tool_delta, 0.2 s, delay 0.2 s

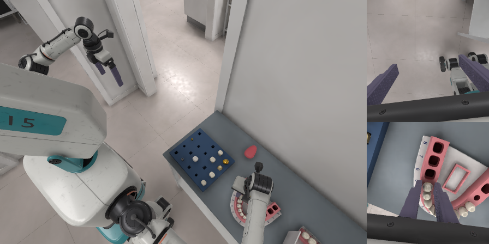R 212 870 127, -1 100 0, 86 1 -51, 26. L -397 641 656, 0 100 0, 79 0 -62, 128. Base. Camera 1786, -5 86 51, 100 5 0

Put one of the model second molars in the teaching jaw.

R504477472500500537503 L500500500 B500500500
